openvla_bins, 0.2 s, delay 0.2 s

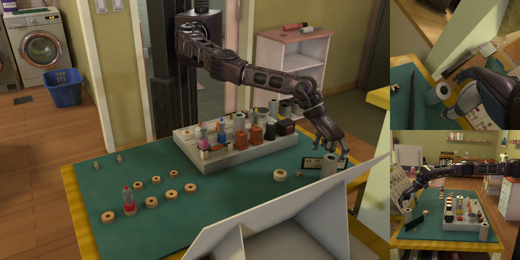R 384 64 935, 4 87 48, 66 34 -67, 66, tips 12 0 104, 20 78 105, 5 78 105, -8 34 56, -18 33 50. Base. Camera 640, -4 -87 -49

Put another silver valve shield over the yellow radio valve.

136 131 132 128 128 128 174 128 128 128 128 128 128 128 128 128 128 128 128 128 128 128 128 128 128
